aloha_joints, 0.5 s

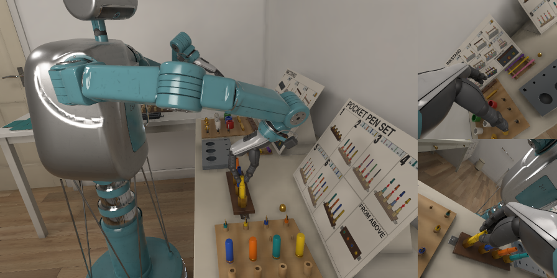R joints 100 32 -116 60 -51 103 37, 474 -280 97, -7 0 -100, -97 23 6, 2, tips 15 38 125, 24 56 126, 7 53 126. L joints 51 48 -23 144 52 -115 56, 409 238 225, 0 0 -100, -100 0 0, 96, tips 15 12 123, 21 -106 124, 4 -106 125. Torso joints 286. Base. Camera 388 -909 492, 0 92 -40, 100 -3 -7
[0.893, 0.832, -0.404, 2.505, 0.912, -2.007, 0.977, 1.00, 0.015, 0.012, 0.123, 0.021, -0.106, 0.124, 0.004, -0.106, 0.125, 1.751, 0.557, -2.022, 1.051, -0.895, 1.792, 0.653, 0.02, 0.015, 0.038, 0.125, 0.024, 0.056, 0.126, 0.007, 0.053, 0.126, 0.286, 0.000, 0.000, 0.000]

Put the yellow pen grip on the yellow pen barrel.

[0.894, 0.831, -0.405, 2.505, 0.912, -2.008, 0.977, 1.00, 0.015, 0.012, 0.123, 0.021, -0.106, 0.124, 0.004, -0.106, 0.125, 1.768, 0.950, -1.975, 1.390, -0.718, 1.220, 1.456, 0.00, 0.017, 0.048, 0.121, 0.022, 0.049, 0.123, 0.006, 0.050, 0.125, 0.286, 0.000, 0.000, 0.000]
